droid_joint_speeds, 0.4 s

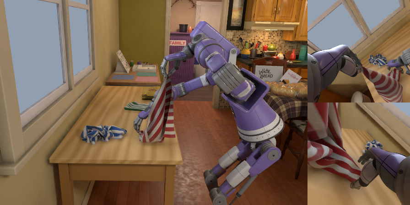R joints 85 33 -69 105 38 -65 40, 548 -21 837, 4 3 -100, 88 47 5, 74, tips 14 2 124, 21 92 126, 4 91 125, -13 92 122. L joints 152 59 -76 131 83 -87 65, 435 145 1202, 26 -4 -97, -95 16 -26, 0, tips 16 -45 121, 21 -57 124, 4 -54 124, -13 -53 121. Torso joints 389. Base. Camera 517 1385 1450, -1 -95 -30, -100 1 2

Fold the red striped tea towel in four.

[-0.04, -0.01, -0.01, -0.04, -0.04, 0.05, 0.00, 0.17, 0.000, 0.000, 0.000, 0.000, 0.000, 0.000, 0.000, 0.000, 0.000, 0.000, 0.000, 0.000, 0.00, 0.00, 0.00, 0.00, 0.00, 0.00, 0.00, 1.00, 0.000, 0.000, 0.000, 0.000, 0.000, 0.000, 0.000, 0.000, 0.000, 0.000, 0.000, 0.000, 0.000, 0.000, 0.000, 0.000]
